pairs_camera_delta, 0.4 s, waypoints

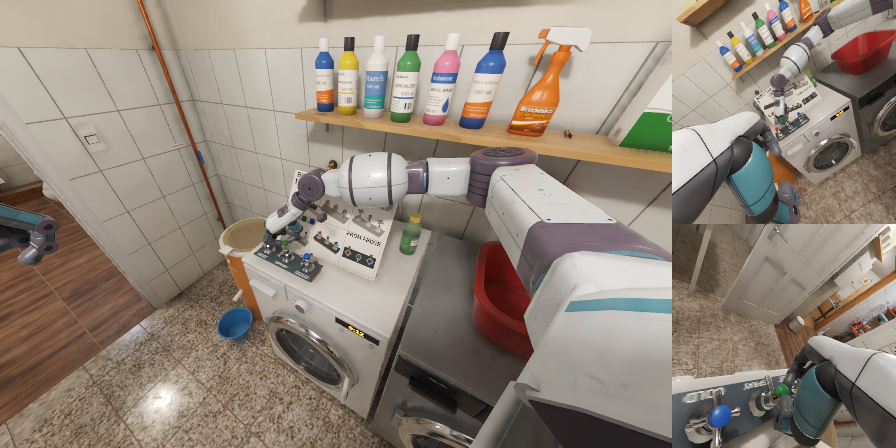R -179 65 779, -6 65 76, -96 16 -21, 4, tips 24 40 133, 27 74 134, 9 55 79. L -427 69 283, 0 80 60, -54 50 -68, 28, tips 24 -24 133, 25 -92 135, 9 -54 93. Base. Head -37 37. Camera 623, 0 -80 -60

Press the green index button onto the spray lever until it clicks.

R: position x=-3 y=+1 z=+6 rotation rx=+0.8 ry=+0.0 rz=+0.6 grip=-4 thumb thumb_x=+2 thumb_y=+13 thumb_z=-6 index index_x=+2 index_y=-12 index_z=-6 middle middle_x=+0 middle_y=+0 middle_z=+0 | L: position x=+1 y=+0 z=+0 rotation rx=+0.0 ry=+0.0 rz=+0.0 grip=+1 thumb thumb_x=+0 thumb_y=+0 thumb_z=+0 index index_x=+0 index_y=+0 index_z=+1 middle middle_x=+0 middle_y=+0 middle_z=+0 | base forward=+0 left=+0 turn_left=+0.0 | head pan=+0.1 tilt=+0.0
